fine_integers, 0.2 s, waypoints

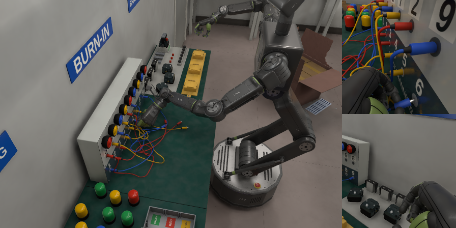R 440 -330 237, 13 55 -82, 92 24 31, 10, tips 18 29 106, 18 65 108, 7 43 74, -10 41 66, -21 39 59. L 679 327 27, 69 4 -73, 4 -100 -2, 0, tips 17 -35 106, 19 -56 108, 7 -45 63, -10 -43 56, -22 -42 51. Base. Camera 283 1298 1030, 15 -72 -67, -98 -21 1
43986,-32964,23740,-16166,-22885,-8089,973,1775,2910,10605,1753,6452,10772,657,4315,7411,-968,4060,6611,-2130,3948,5934,67877,32714,2728,-28891,-411,-11479,19,1706,-3514,10619,1877,-5583,10793,662,-4484,6253,-1020,-4293,5598,-2188,-4196,5057,0,0,0

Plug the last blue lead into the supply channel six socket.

43989,-32959,23741,-16168,-22887,-8081,989,1772,2921,10604,1734,6463,10766,657,4338,7397,-974,3988,6690,-2071,3946,5869,68237,32684,2948,-28938,-405,-11480,0,1906,-5214,9719,2177,-3983,9793,663,-4434,6288,-1033,-4325,5588,-2120,-4111,5113,2,20,0
